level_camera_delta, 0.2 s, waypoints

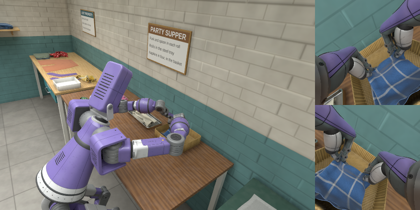R 238 849 1180, -8 99 8, 70 0 71, 0, tips 17 37 124, 23 50 126, 4 48 125, -13 47 122. L 174 849 1263, 6 99 -10, -86 0 -52, 0, tips 15 -36 125, 26 -47 124, 5 -50 125, -12 -44 120. Base. Camera 937, 3 46 89, 100 -7 0

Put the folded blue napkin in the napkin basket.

R524531518501500499501t501522491i496485493m500496497r500500500 L524531519501500498500t503477491i494510495m500507496r500500500 B500500500
